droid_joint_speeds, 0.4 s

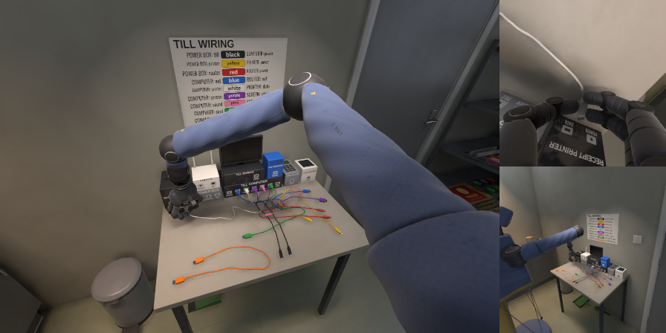R joints 103 13 -117 92 -61 0 56, 841 49 851, 21 3 -98, -39 92 -5, 7, tips 0 -17 159, 15 10 161, -15 15 160. Torso joints 663. Base. Head -17 32. Camera 143 -28 1500, 81 -25 -54, -29 -96 0

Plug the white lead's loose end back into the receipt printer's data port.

[-0.20, 0.19, 0.20, 0.01, 0.16, -0.19, 0.66, 1.00, 0.000, 0.008, -0.007, 0.000, -0.008, -0.004, 0.000, -0.005, -0.002, 0.000, 0.000, 0.000, 0.002, 0.00, 0.00]
